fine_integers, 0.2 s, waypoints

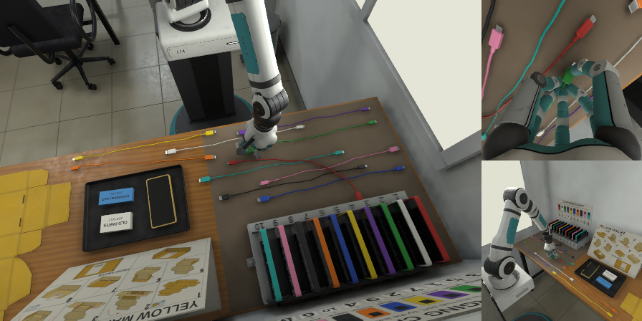R 496 136 848, 0 -10 -100, -96 27 -3, 4, tips 0 -11 145, 35 -12 146, 10 10 144, 0 4 148, -5 -2 148. Base. Camera 843 25 1599, -38 6 -92, 20 98 -2
49613,13622,84805,18590,-24584,1244,353,0,-1135,14481,3536,-1210,14598,956,961,14423,20,438,14830,-509,-235,14811,0,0,0

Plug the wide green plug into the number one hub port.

49559,13733,86177,18350,-24272,2093,0,0,-158,13888,2069,-707,14050,-5,20,13653,980,-1354,13601,1493,483,13529,-2,3,0
